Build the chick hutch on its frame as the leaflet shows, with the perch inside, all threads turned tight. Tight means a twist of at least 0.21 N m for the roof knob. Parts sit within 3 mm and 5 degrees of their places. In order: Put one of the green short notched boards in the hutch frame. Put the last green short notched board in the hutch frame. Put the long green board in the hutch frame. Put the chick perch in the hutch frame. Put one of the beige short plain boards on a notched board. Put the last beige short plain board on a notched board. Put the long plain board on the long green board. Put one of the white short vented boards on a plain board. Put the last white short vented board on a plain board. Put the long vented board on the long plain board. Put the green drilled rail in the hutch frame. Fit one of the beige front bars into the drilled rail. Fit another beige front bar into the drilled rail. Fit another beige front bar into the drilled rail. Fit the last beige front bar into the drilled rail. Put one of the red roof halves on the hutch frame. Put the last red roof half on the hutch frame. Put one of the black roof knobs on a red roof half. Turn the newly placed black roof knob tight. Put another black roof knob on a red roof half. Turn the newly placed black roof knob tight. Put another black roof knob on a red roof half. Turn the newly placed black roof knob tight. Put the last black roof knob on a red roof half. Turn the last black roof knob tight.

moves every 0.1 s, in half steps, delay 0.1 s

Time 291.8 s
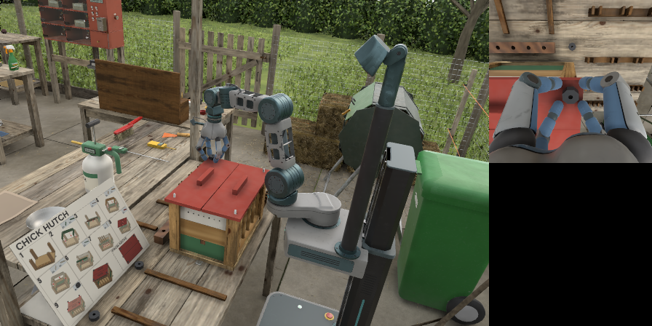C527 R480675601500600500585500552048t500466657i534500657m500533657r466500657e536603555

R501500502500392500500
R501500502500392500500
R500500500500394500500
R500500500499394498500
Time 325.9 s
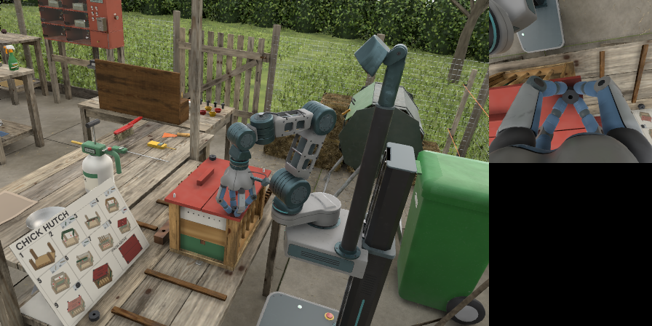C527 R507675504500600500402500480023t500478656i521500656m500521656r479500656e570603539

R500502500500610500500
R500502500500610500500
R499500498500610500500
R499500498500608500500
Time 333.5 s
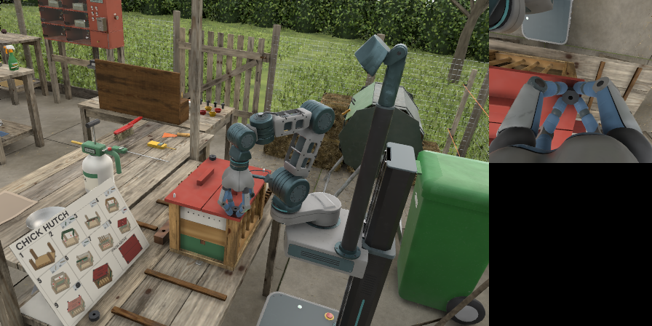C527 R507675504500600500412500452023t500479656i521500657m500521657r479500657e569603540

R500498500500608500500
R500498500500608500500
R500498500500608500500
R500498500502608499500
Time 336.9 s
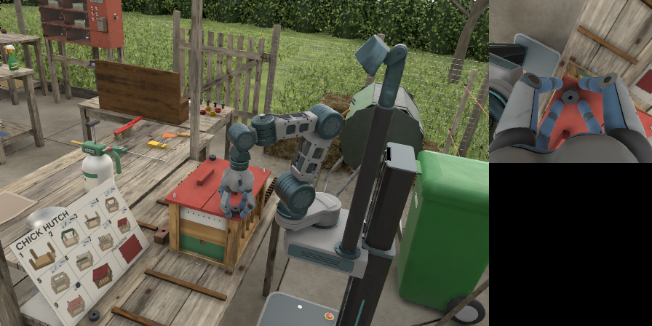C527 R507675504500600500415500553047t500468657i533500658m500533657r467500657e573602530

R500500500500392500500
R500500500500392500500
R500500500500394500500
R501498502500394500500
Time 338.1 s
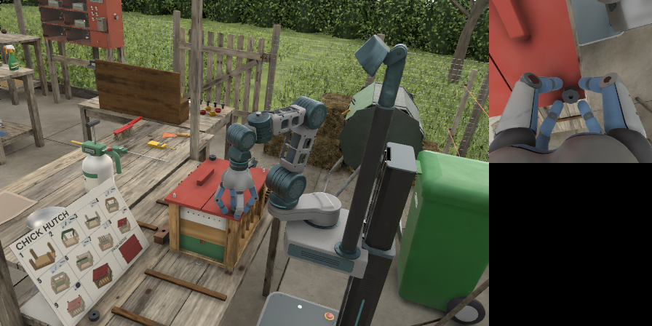C527 R507675504500600500530500405047t500468657i533500658m500533657r467500657e563602548

R501500502500392500500
R500500500500392500500
R500500500500392500500
R500500500499400498500
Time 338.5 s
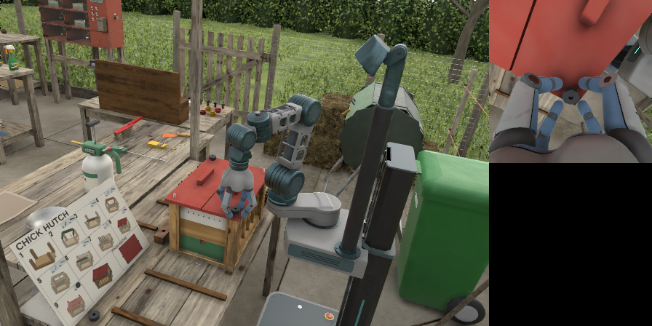C527 R507675504500600501590500456047t500468657i533500658m500533657r467500657e560601552

R500498500499438498500
R500500500498478501500
hold
hold
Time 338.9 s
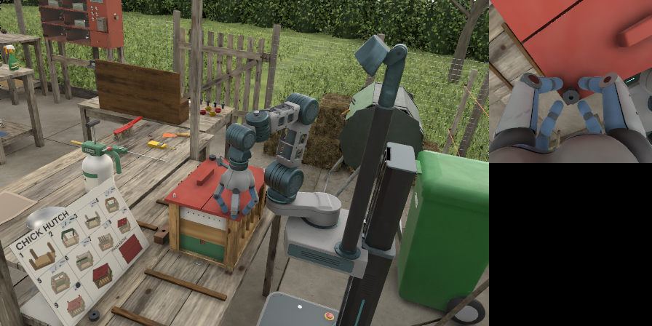C527 R507675504500600500600500493047t500468657i533500658m500533657r467500657e558601554

Rt500506500i494500500m500494500r506500500
Rt500512500i487500500m500488500r512500500
Rt500512500m500488500r512500500
Rt500503499i495500498m500496498r505500498
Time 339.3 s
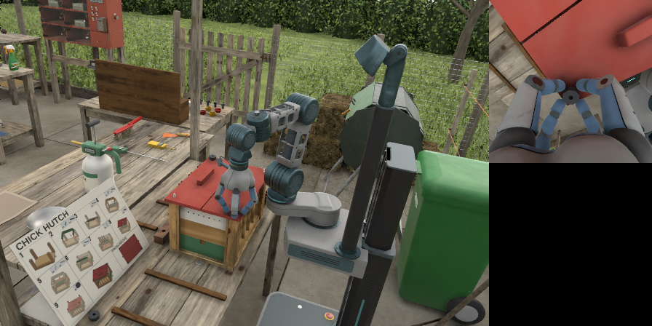C527 R507675504500600500600500493028t500477658i524500658m500524658r476500658e558601554

Rt500510495i483500492m500484492r516500492
Rt500519489i470500482m500470483r529500483
R500498500500504500500t500524486i464500476m500464477r536500477
R500496500500522500500
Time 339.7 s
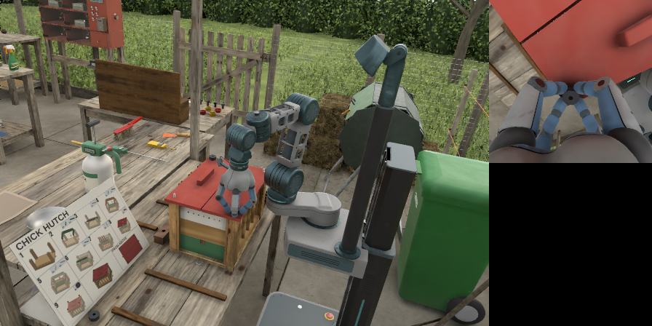C527 R507676504500600500600500492024t500479656i521500657m500522656r479500656e558601554

R500496500500546500500
R500496500500574500500
R500496500500596500500e516502482
R500496500500606500500
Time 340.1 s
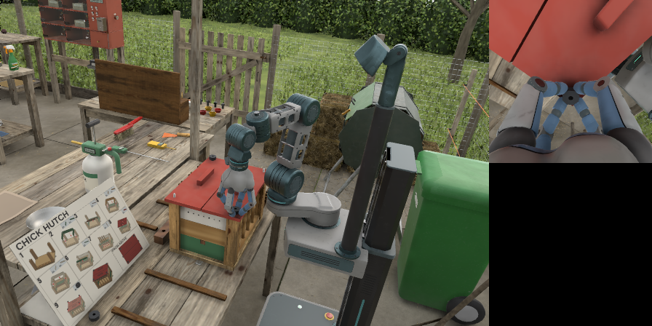C527 R507676504500600500588500452023t500480656i521500656m500522656r479500656e559601553

R500496500500608500500
R500496500500608500500
R499496498502608499500
R499496498502608499500
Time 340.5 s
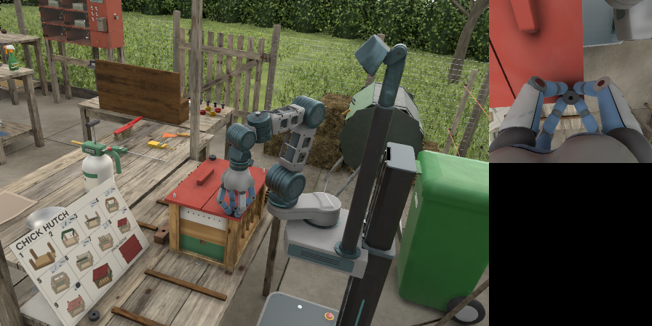C527 R507676504500600499525499403023t500480656i521500656m500522656r479500656e563602549

R499496498501608502500
R499496498501610502500
R499496498500610500500
R499496498500608500500e520502467
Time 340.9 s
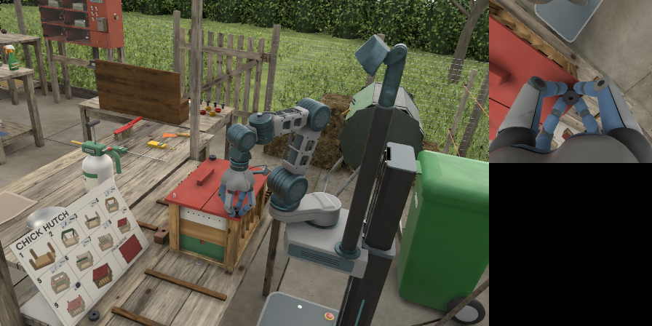C527 R507676504500600500447500415023t500479656i521500656m500521656r479500656e566602544

R499496498500608500500
R499496498500608500500
R497496499500608500500
R497496499500608500500
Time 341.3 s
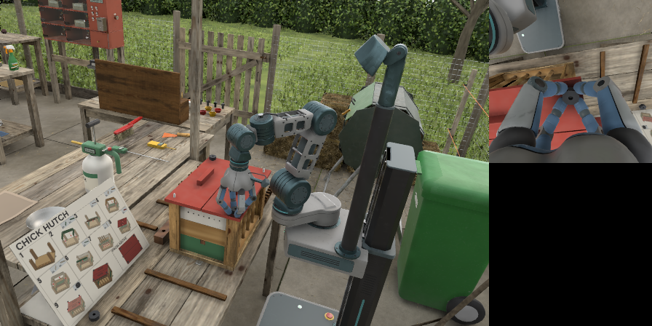C527 R507676504500600500402500481023t500479656i521500656m500521656r479500656e570603538

R497496499501608502500
R497496499501608502500
R498496501500608500500
R498498501500608500500
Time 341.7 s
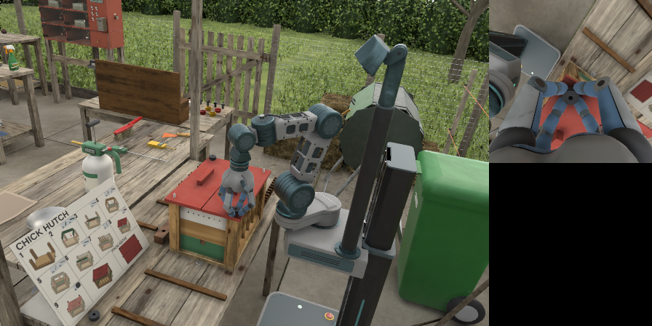C527 R507676504500600500419500558023t500480656i521500656m500522656r479500656e573603531

R498498501500608500500
R498496501500608500500
R498496501500608500500
R500498500501608502500
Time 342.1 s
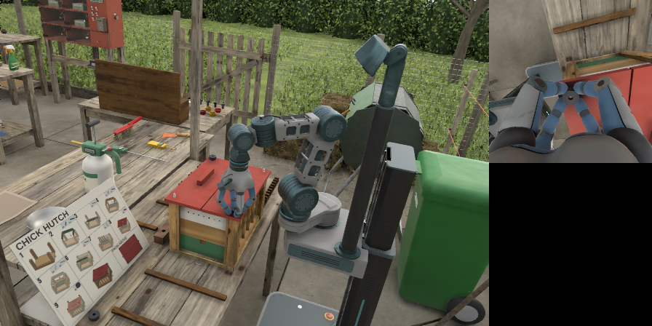C527 R507676504501600500486500599023t500480656i521500656m500522656r479500656e575602525

R500498500501608502500
R500498500500610500500
R500498500500602500500
R500498500500562500500
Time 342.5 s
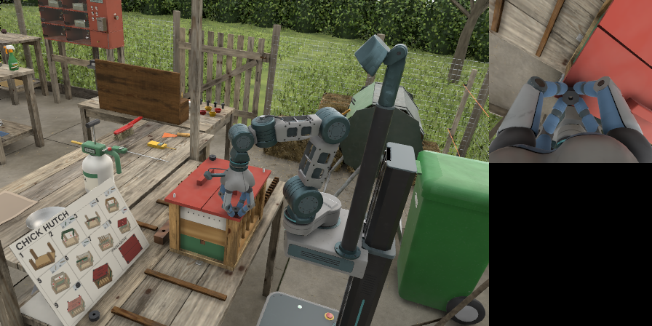C527 R507676504500600500563500578023t500480656i521500656m500522656r479500656e577602520

R500498500500522500500
hold
hold
hold
hold
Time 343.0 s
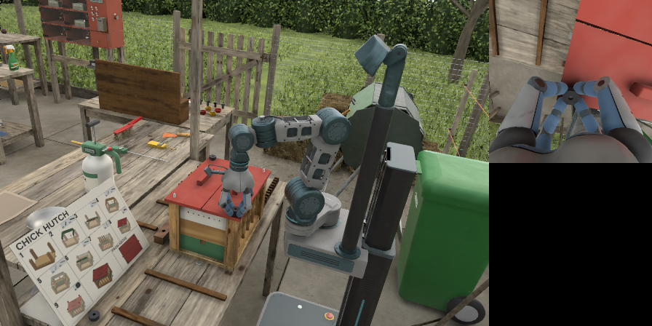C527 R507676504500600500576500565023t500480656i521500656m500522656r479500656e577601518

R500496500
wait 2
Rt500512494i481500490m500481490r519500490
Rt500501500i501500500m500501500r501500500
R500496500500498500500t500498500i502500500m500502500r498500500
R500496500500492500500t500496500i504500500m500504500r496500500
R501498502500474500500t500491500i509500500m500508500r491500500
R501498502500452500500t500490501i509500500m500510500r490500500
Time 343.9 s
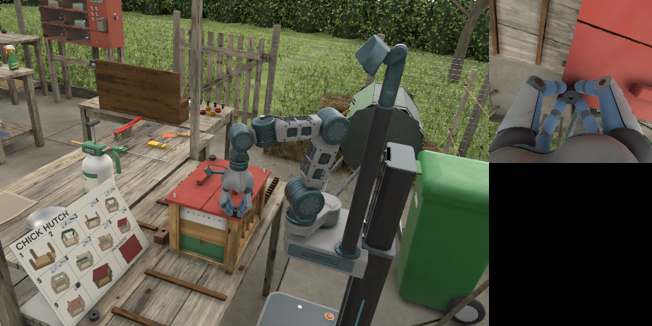C527 R507676504500600500574500567029t500477656i524500657m500525657r476500657e577601518

R500500500500426500500m500506501
R500500500500404500500
R500500500500394500500
R500500500500392500500
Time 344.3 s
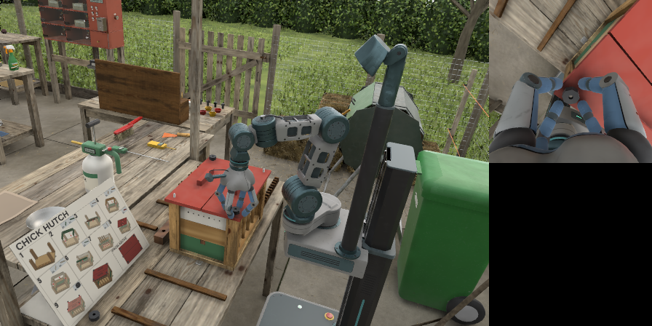C527 R507675504500600500530500595047t500467657i533500657m500533657r467500657e576602521

R501500502499392498500
R501500502499392498500r500500501
R498500501500392500500
R500500500500392500500
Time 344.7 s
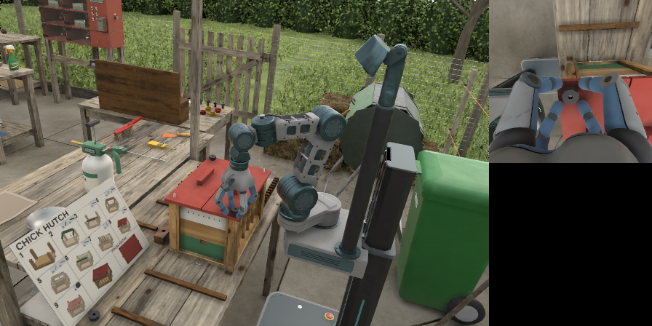C527 R507675504500600500451500587047t500467657i533500657m500533658r466500657e575602527

R500500500499392498500
R500500500499392498500
R500500500500392500500
R500500500500392500500
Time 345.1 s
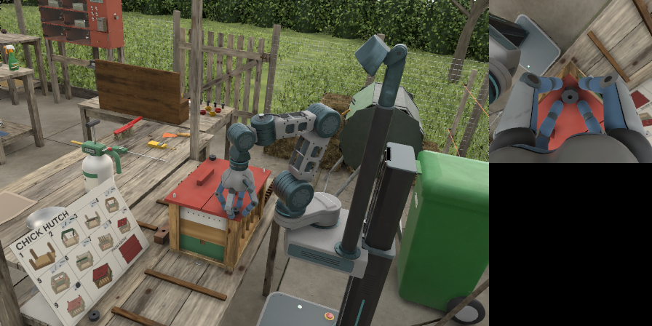C527 R507675504500600500403500524047t500467657i533500657m500533658r466500658e572603534

R500500500500392500500
R500500500499392498500
R501500502499392498500
R501500502500392500500
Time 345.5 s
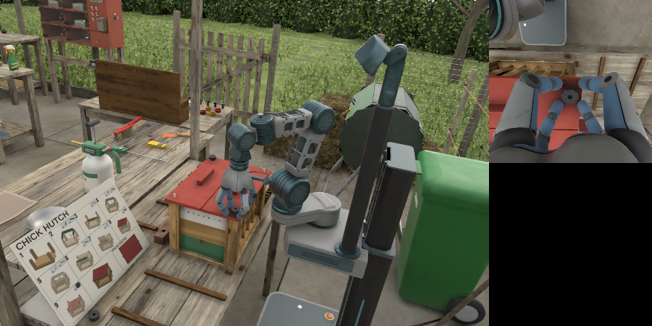C527 R507676504500600500416500446047t500467657i533500657m500533658r466500658e568603540

R500500500500392500500e487500521
R500498500500392500500
R500498500500392500500
R498500501500392500500
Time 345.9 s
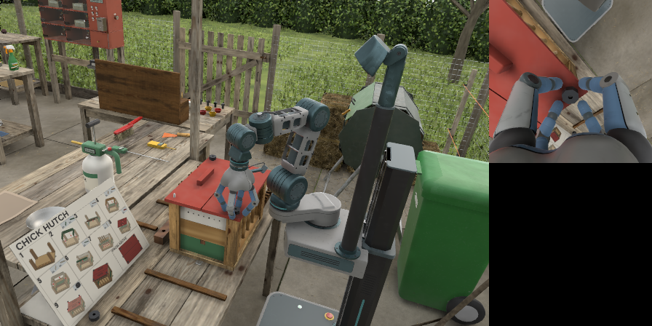C527 R507675504500600500482500402047t500467657i533500657m500533658r466500658e565602546

R500500500500392500500
R500500500499400498500
R500500500500438500500
R500500500500478500500
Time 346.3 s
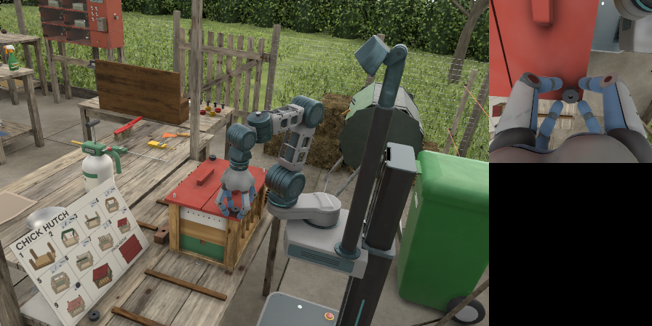C527 R507675504500600500558500418047t500467657i533500657m500533658r466500658e561602550

hold
hold
hold
hold
hold
